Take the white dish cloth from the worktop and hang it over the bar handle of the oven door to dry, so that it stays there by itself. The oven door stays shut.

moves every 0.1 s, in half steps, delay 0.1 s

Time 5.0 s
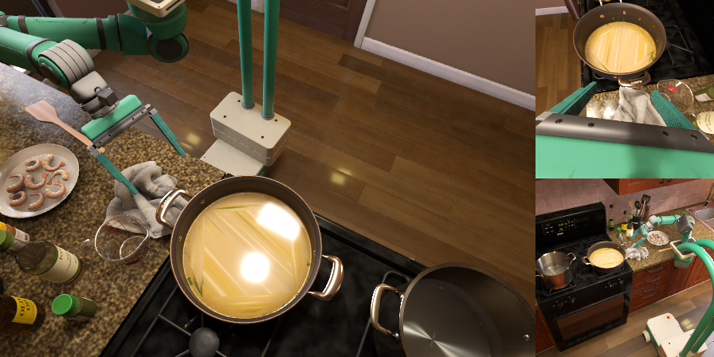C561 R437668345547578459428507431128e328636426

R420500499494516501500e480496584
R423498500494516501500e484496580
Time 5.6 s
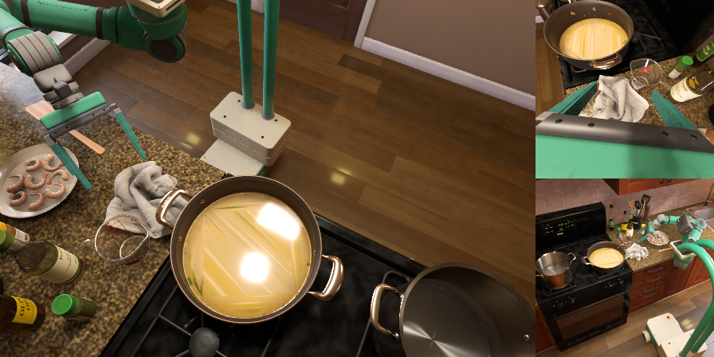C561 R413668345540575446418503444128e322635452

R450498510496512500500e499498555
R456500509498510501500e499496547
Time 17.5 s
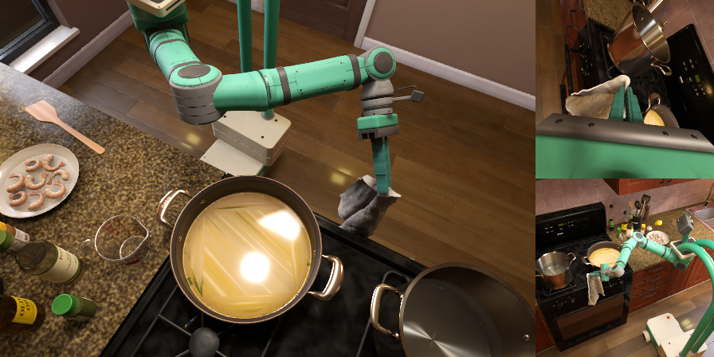C561 R573667332513557419436443449005e468627370

R507526448493504508500
R505518463494504507500
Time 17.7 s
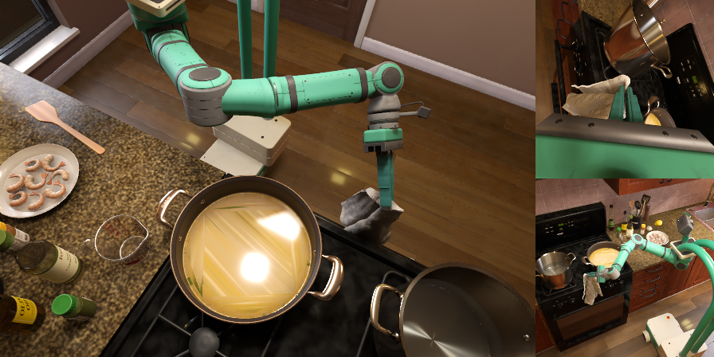C561 R574671325509555417437439452005e472630371

R503512474
hold
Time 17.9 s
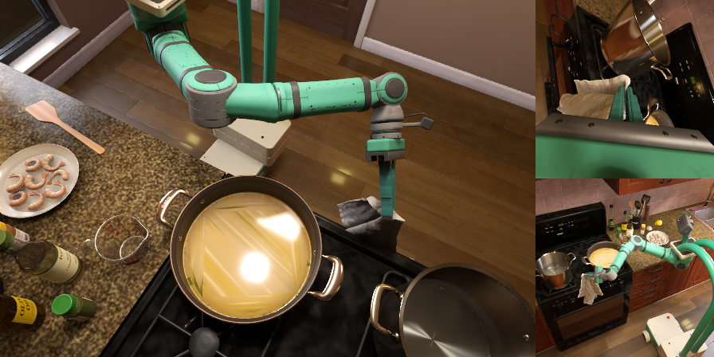C561 R575673321506554416438436454005e474631371

R497502495498500501500
hold
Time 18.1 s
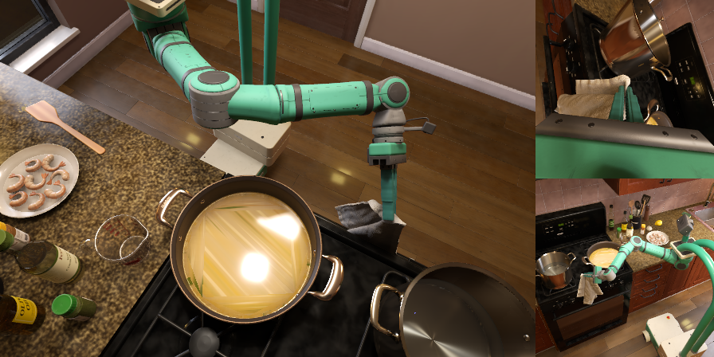C561 R575674320506554416438436455005e475632371

R497500499498502501500
hold
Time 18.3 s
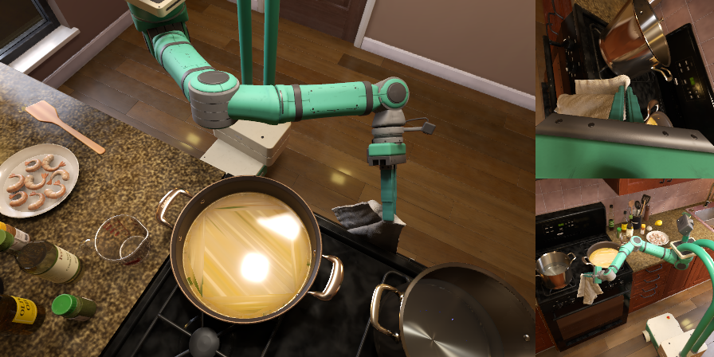C561 R575674320506553416438436455005e475632371

hold
hold
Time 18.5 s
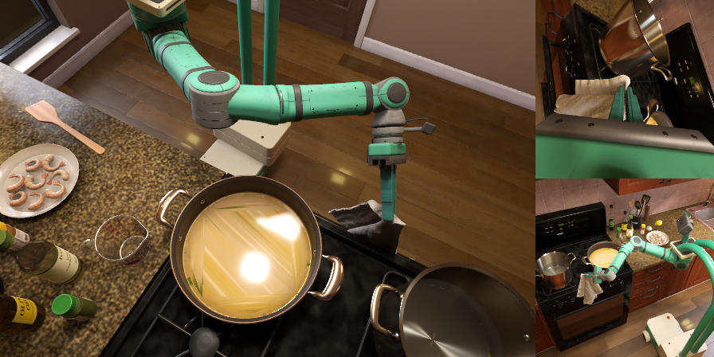C561 R575674320506553415438436456005e475632371

hold
hold
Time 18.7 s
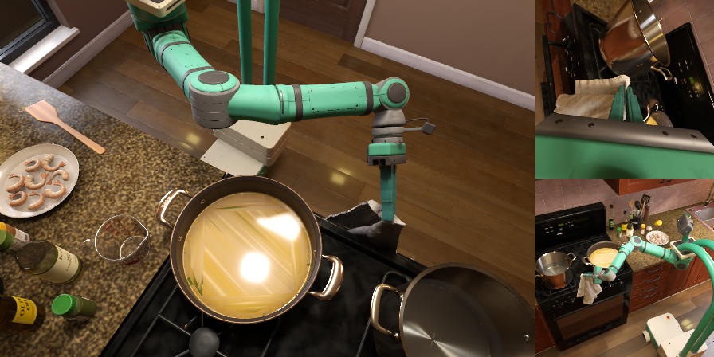C561 R575674320506553415438436456005e475632371

hold
hold
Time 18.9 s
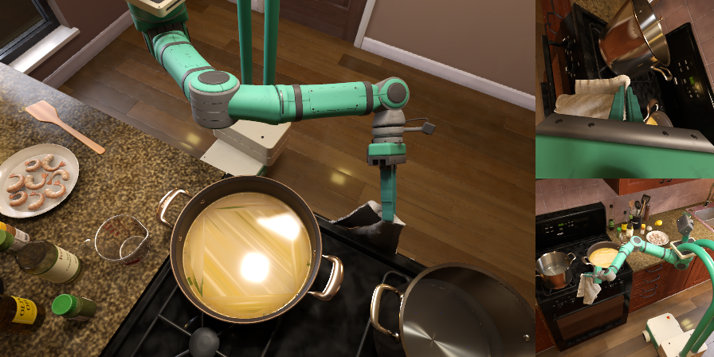C561 R575674320506553415438436456005e475632371

hold
hold
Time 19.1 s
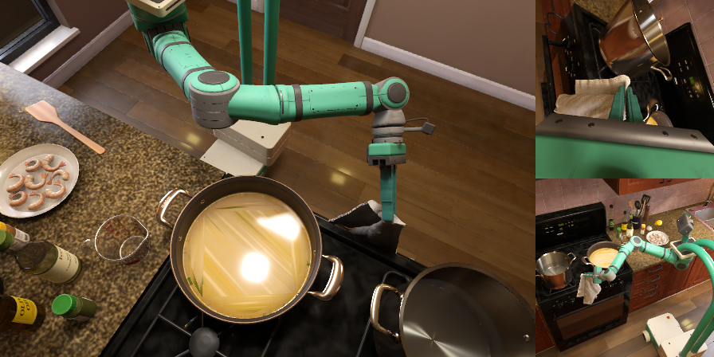C561 R575674320506553415438436455005e475632371

hold
hold
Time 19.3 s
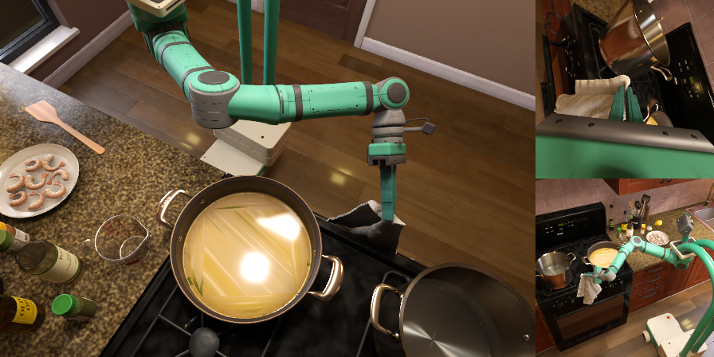C561 R575674320506553415438436455005e475632371

hold
hold
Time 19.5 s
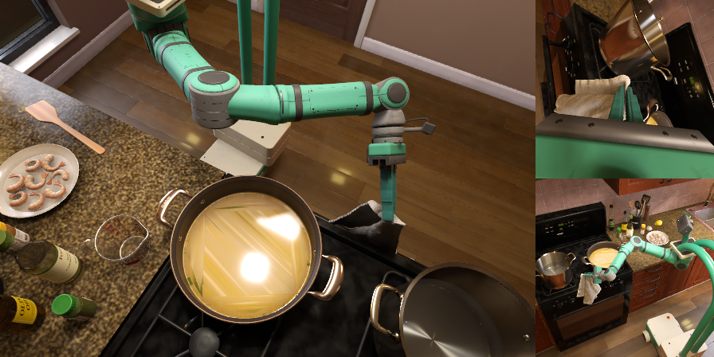C561 R575674320506553415438436455005e475632371

hold
hold
hold
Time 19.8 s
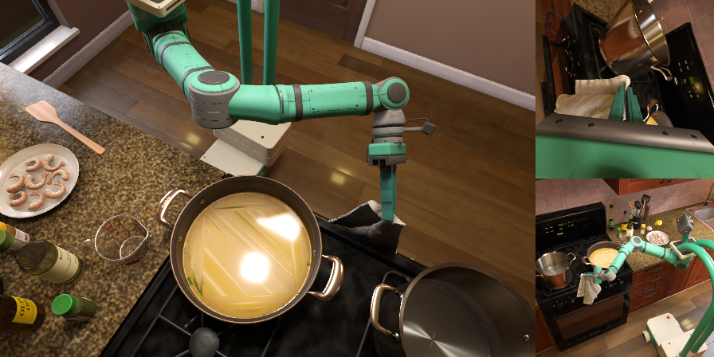C561 R575674320506553415438436455005e475632371

hold
R497486495
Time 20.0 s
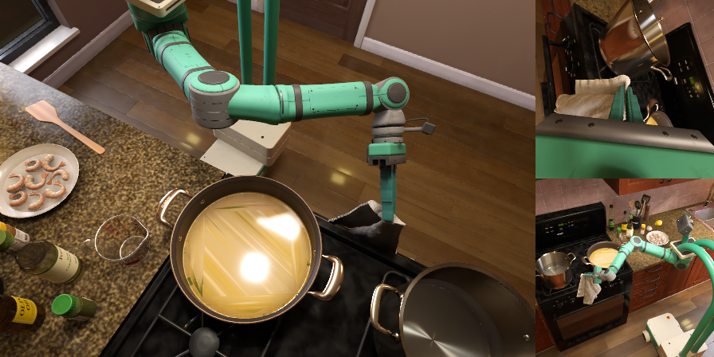C561 R575674320506553415438436455005e475632371

R496472491
R492462488
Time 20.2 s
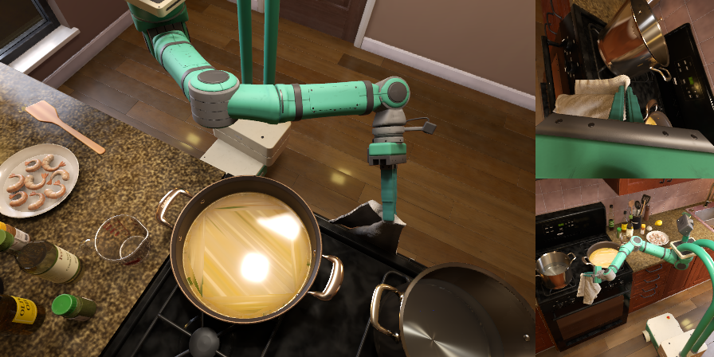C561 R575672319506553415438436456005e475632371

R492460488
R493466490
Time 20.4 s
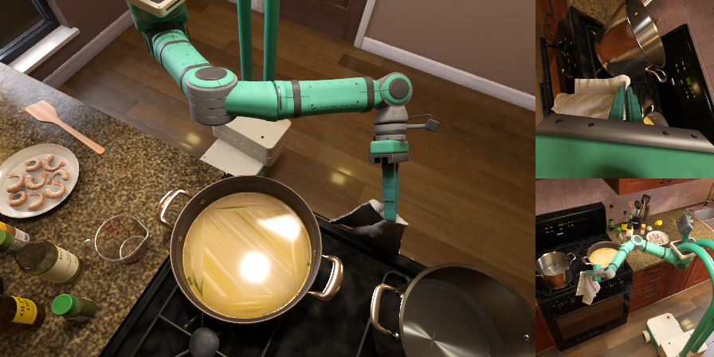C561 R574668318505553416438436455005e474630372

R497476493
hold
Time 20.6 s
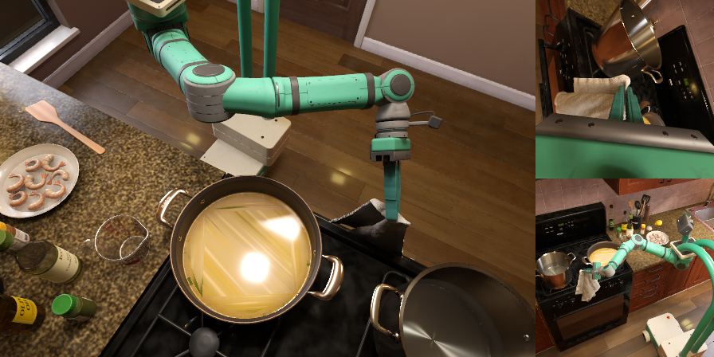C561 R574665317506553416438436455005e473628372

hold
hold
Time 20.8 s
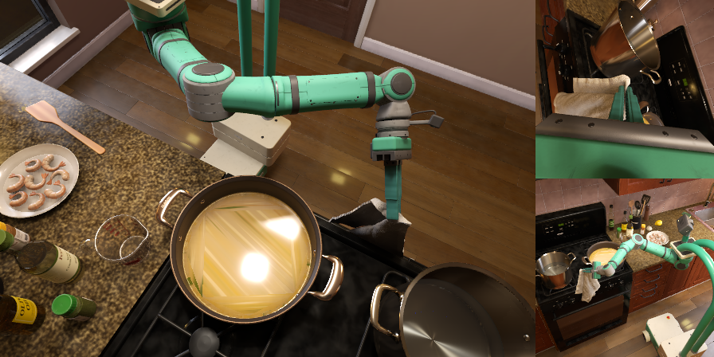C561 R574664317506553416438436455005e473627372

hold
hold
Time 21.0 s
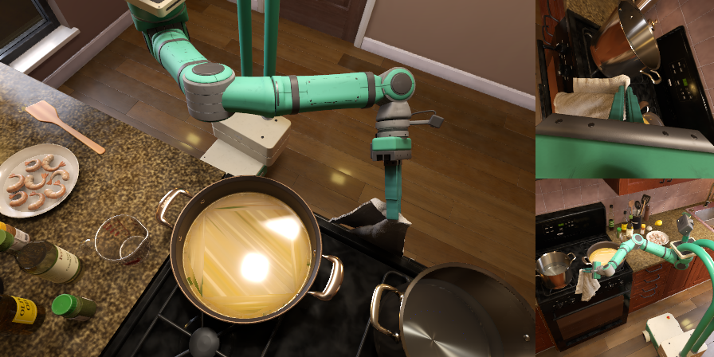C561 R574664317506553415438436455005e473627372

hold
hold
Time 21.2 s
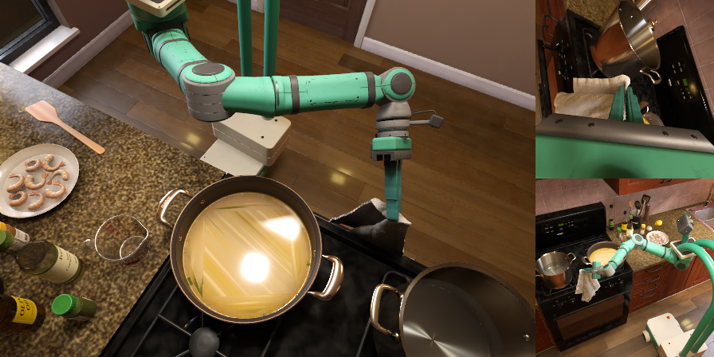C561 R574664317506553415438436455005e473627372

R497518499
R495538498
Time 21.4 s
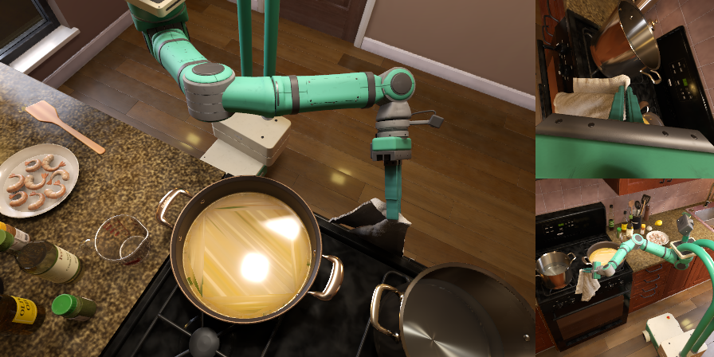C561 R574664317506553415438436455005e473627372

R493552499
R492558502
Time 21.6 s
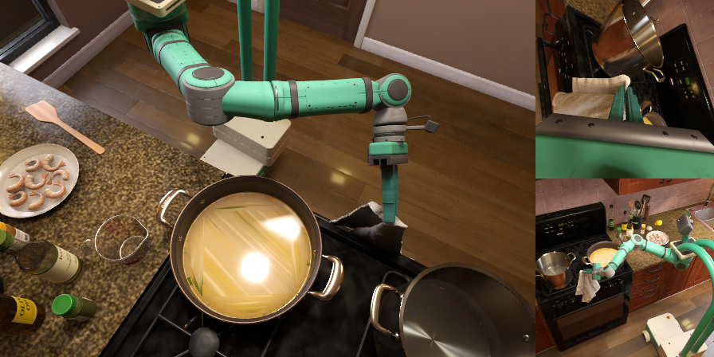C561 R573670316505553415438436456005e472629371

R494562501
R494562501
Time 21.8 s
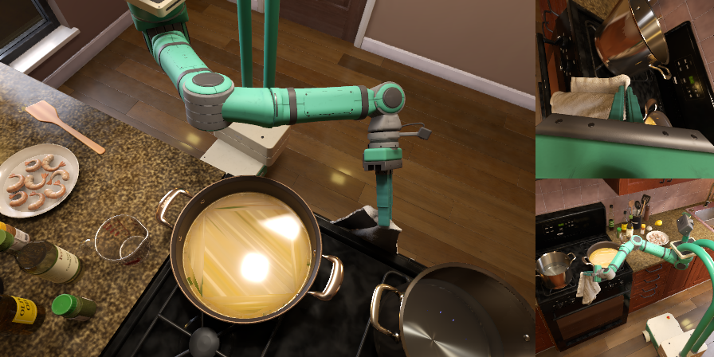C561 R572676316506553415438436456005e472632370

R496562502
R497560503
